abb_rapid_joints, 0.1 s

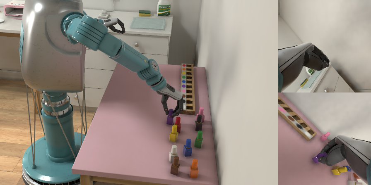R joints 29 111 -52 119 45 -30 78, 412 -532 816, 0 0 -100, 91 -41 0, 10, tips 16 32 125, 21 59 125, 4 57 125. L joints 20 88 -53 138 -47 -60 118, 476 337 854, 71 1 -71, -71 -1 -71, 0, tips 14 -43 124, 21 -53 125, 4 -49 125. Torso joints 198. Base. Camera -112 -1529 1560, 31 81 -51, 94 -34 3
T_ROB_R: MoveAbsJ [29.4,111.4,-51.7,118.5,45.1,-29.8,77.7], vmax, fine, tool0;
T_ROB_R: g_MoveTo 10.3;
T_ROB_R: Set_thumb [15.6,32.4,124.5];
T_ROB_R: Set_index [21.0,58.8,125.0];
T_ROB_R: Set_middle [4.4,56.6,125.3];
T_ROB_L: MoveAbsJ [19.6,88.1,-53.4,137.6,-46.9,-59.5,117.9], vmax, fine, tool0;
T_ROB_L: g_MoveTo 0.0;
T_ROB_L: Set_thumb [14.1,-42.9,123.6];
T_ROB_L: Set_index [21.1,-52.7,125.0];
T_ROB_L: Set_middle [4.0,-49.4,124.9];
Set_torso [198.4];
Set_base [0.0,0.0,0.0];

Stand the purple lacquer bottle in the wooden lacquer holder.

T_ROB_R: MoveAbsJ [29.0,113.7,-50.3,119.4,48.1,-29.3,76.3], vmax, fine, tool0;
T_ROB_R: g_MoveTo 0.0;
T_ROB_R: Set_thumb [15.9,42.9,121.7];
T_ROB_R: Set_index [21.0,52.5,123.0];
T_ROB_R: Set_middle [4.0,52.3,123.3];
T_ROB_L: MoveAbsJ [19.6,88.2,-53.4,137.6,-47.0,-59.5,118.1], vmax, fine, tool0;
T_ROB_L: Set_thumb [13.2,-45.1,122.7];
T_ROB_L: Set_index [20.6,-50.9,124.3];
T_ROB_L: Set_middle [4.2,-48.8,125.2];
Set_base [-0.1,-0.1,0.0];
